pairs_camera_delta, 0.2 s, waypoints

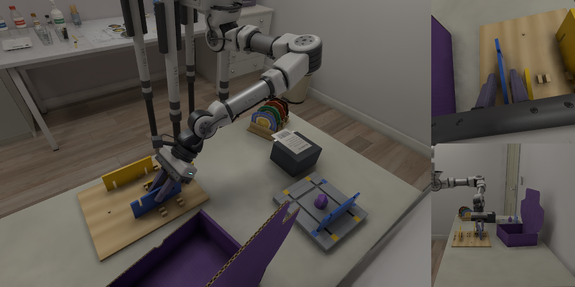R -159 134 638, -56 82 11, -65 -51 56, 24. Base. Camera 587, 3 -75 -66

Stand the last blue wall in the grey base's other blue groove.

position x=+0 y=-1 z=-1 grip=-24
